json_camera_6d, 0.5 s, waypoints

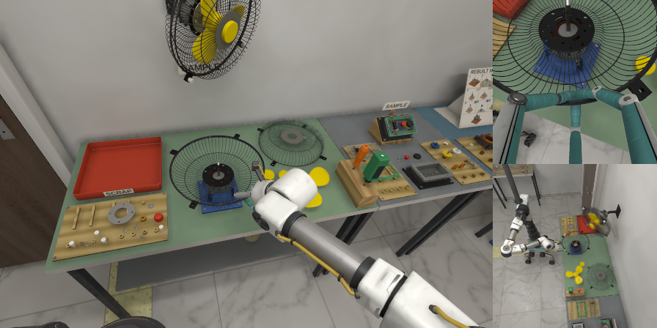R -3 106 813, -36 17 92, 93 11 35, 0, tips 0 -2 197, 4 2 199, -7 5 199. Base. Camera 1601, 6 -69 -72
{"arm": {"position": [-0.003, 0.106, 0.813], "rotation": [0.039, -0.980, 0.197, 0.932, 0.107, 0.345], "gripper": 0.000, "thumb": [0.000, -0.002, 0.197], "index": [0.004, 0.002, 0.199], "middle": [-0.007, 0.005, 0.199]}, "base": [0.000, 0.000, 0.000]}

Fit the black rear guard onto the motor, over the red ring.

{"arm": {"position": [-0.005, 0.110, 0.818], "rotation": [0.058, -0.979, 0.194, 0.928, 0.125, 0.351], "gripper": 0.041, "thumb": [0.000, 0.021, 0.186], "index": [-0.025, -0.020, 0.180], "middle": [0.025, -0.013, 0.181]}, "base": [0.000, 0.000, 0.000]}
